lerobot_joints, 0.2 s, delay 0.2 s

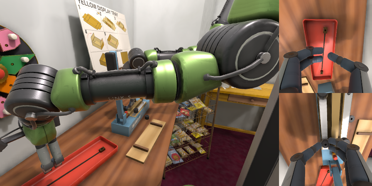R joints -30 14 75 -20 -56 -146, 543 15 86, -6 -1 -100, -100 -4 6, 16, tips 0 -18 146, 12 15 146, -12 15 147. L joints 25 15 70 36 -57 121, 589 389 78, 6 -2 -100, 93 -35 7, 9, tips 0 14 129, 12 -13 131, -12 -13 131. Torso joints 826. Base. Camera 274 569 382, 31 -88 -35, -94 -34 2
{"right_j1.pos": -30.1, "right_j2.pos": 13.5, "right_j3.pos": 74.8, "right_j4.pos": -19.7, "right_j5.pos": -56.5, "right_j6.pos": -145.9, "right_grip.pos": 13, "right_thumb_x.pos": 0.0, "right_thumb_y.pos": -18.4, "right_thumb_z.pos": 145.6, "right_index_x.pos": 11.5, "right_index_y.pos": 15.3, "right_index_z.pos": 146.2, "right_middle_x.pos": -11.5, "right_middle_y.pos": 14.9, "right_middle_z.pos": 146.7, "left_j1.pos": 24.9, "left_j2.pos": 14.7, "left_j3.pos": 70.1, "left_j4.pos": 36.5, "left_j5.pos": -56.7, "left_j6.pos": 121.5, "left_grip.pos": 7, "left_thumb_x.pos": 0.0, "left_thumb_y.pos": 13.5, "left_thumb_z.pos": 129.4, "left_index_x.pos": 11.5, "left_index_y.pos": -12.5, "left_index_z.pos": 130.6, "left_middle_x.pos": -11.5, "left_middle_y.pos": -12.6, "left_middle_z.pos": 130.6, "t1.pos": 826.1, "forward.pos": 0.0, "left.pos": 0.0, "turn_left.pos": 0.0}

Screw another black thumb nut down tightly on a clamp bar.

{"right_j1.pos": -33.4, "right_j2.pos": 21.3, "right_j3.pos": 63.5, "right_j4.pos": -37.2, "right_j5.pos": -83.9, "right_j6.pos": -89.1, "right_grip.pos": 0, "right_thumb_x.pos": 0.0, "right_thumb_y.pos": 9.4, "right_thumb_z.pos": 130.3, "right_index_x.pos": 11.5, "right_index_y.pos": -5.0, "right_index_z.pos": 136.9, "right_middle_x.pos": -11.5, "right_middle_y.pos": -5.7, "right_middle_z.pos": 136.4, "left_j1.pos": 24.9, "left_j2.pos": 14.7, "left_j3.pos": 70.2, "left_j4.pos": 36.5, "left_j5.pos": -56.7, "left_j6.pos": 121.5, "left_grip.pos": 7, "left_thumb_x.pos": 0.0, "left_thumb_y.pos": 14.1, "left_thumb_z.pos": 129.2, "left_index_x.pos": 11.5, "left_index_y.pos": -12.0, "left_index_z.pos": 130.0, "left_middle_x.pos": -11.5, "left_middle_y.pos": -12.1, "left_middle_z.pos": 130.0, "t1.pos": 826.1, "forward.pos": 0.0, "left.pos": 0.0, "turn_left.pos": 0.0}
